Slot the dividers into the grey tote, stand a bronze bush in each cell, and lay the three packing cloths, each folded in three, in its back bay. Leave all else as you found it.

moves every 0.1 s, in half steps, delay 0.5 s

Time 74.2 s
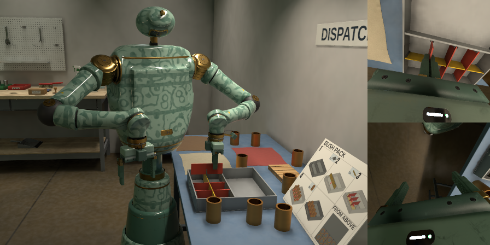C514 R461624522500600500584500554110e388562522 L537638586500600500510500400002e583575642

hold
hold
L499500502
hold
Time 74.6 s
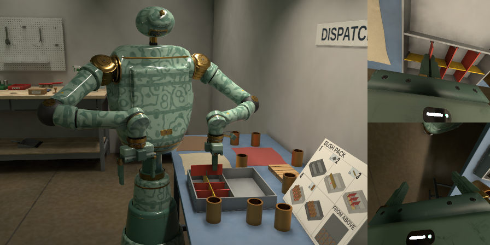C514 R461624522500600500584500554110e388562522 L537639586501600500510500400002e583576642

hold
hold
L499500502
hold
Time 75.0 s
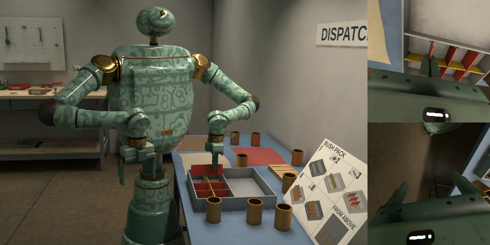C514 R461623522500600500584500554110e389562522 L537638586500600500510500400002e583576642

L497504501
L498506499
L500508500
L500510500
L499510502
L499510502
L501512503501500498500
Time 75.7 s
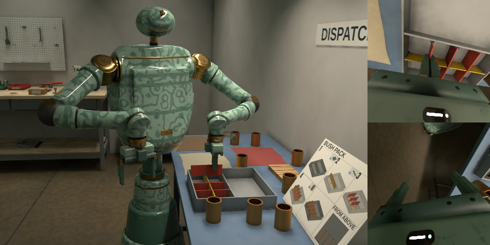C514 R461624522500600500584500554110e388562522 L537639586500600500510500400002e582576642

L501512503
L499512502
L499512502
L499512502
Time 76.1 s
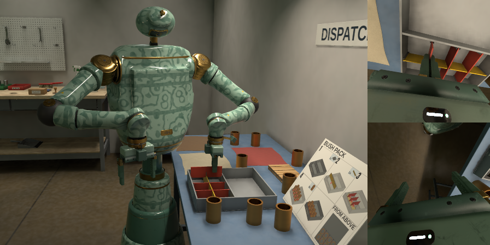C514 R461624522500600500584500554110e388562522 L537641586500600499510499401002e582577642

L499510502
L499510502
L499512502
L501512503
